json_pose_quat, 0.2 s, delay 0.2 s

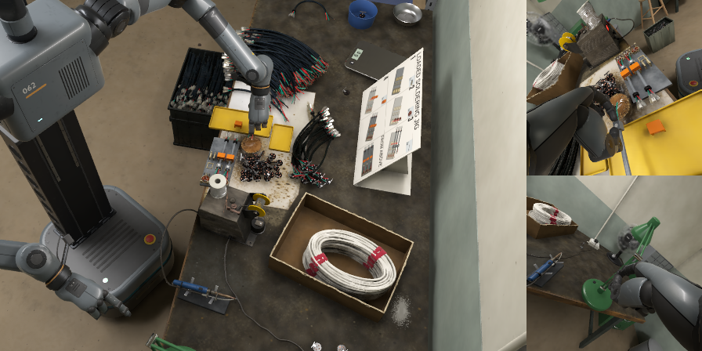R 519 -267 959, 27 5 -96, 94 19 27, 0, tips 35 77 94, 30 110 121, 6 40 64, -13 37 60. L 348 518 800, -6 11 -99, -64 76 12, 3, tips 17 -32 108, 25 -58 109, 6 -45 64, -14 -42 56. Base. Camera 1079 -409 2322, -32 44 -84, 76 64 4
{"right": {"position": [0.519, -0.267, 0.959], "rotation": [0.088, 0.629, 0.765, 0.105], "gripper": 0.000, "thumb": [0.035, 0.077, 0.094], "index": [0.030, 0.110, 0.121], "middle": [0.006, 0.040, 0.064], "ring": [-0.013, 0.037, 0.060]}, "left": {"position": [0.348, 0.518, 0.800], "rotation": [0.009, 0.344, -0.937, -0.062], "gripper": 0.003, "thumb": [0.017, -0.032, 0.108], "index": [0.025, -0.058, 0.109], "middle": [0.006, -0.045, 0.064], "ring": [-0.014, -0.042, 0.056]}, "base": [0.000, 0.000, 0.000]}

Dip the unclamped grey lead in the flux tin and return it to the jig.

{"right": {"thumb": [0.035, 0.077, 0.095], "index": [0.030, 0.109, 0.121], "middle": [0.006, 0.041, 0.065]}, "left": {"position": [0.348, 0.519, 0.791], "rotation": [0.011, 0.344, -0.937, -0.067], "gripper": 0.000, "thumb": [0.018, -0.039, 0.105], "index": [0.025, -0.051, 0.105], "ring": [-0.013, -0.043, 0.056]}}
